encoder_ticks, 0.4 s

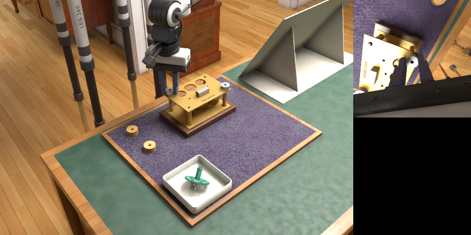R joints -41 97 90 111 83 87 -19, 691 -119 111, 0 0 -100, -77 -63 0, 23. Torso joints 602. Base. Camera 1427 -561 697, -66 41 -63, 56 83 -4
1585,3156,3075,3307,2995,3039,1832,23,602,0,0,2048

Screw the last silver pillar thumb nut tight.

1586,3137,3062,3307,3008,3057,2438,0,602,0,0,2048
